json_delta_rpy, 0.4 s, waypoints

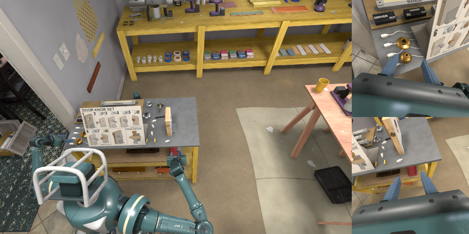R 463 -239 163, 69 34 -64, 43 -90 -1, 50. L 310 534 134, 67 -9 -74, -14 -99 -1, 58. Base. Camera -42 -519 1258, 55 29 -78, 39 -92 -6

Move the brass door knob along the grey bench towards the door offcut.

{"right": {"position": {"x": 0.2, "y": 0.1, "z": 0.1}}, "left": {"position": {"x": 42.6, "y": 4.8, "z": -78.3}, "rotation": {"roll": -0.3, "pitch": -0.3, "yaw": -0.1}, "grip": 0.40}}
